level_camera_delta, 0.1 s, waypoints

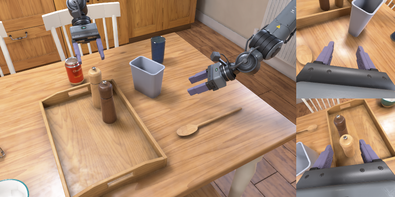R -211 492 783, 28 61 -74, -94 0 -35, 72. L 161 590 742, -81 56 16, 18 -1 98, 61. Base. Camera 1444, -1 66 75, 100 1 0

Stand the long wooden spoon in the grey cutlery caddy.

R490481527500499500500 L587506467500452499486 B500500500
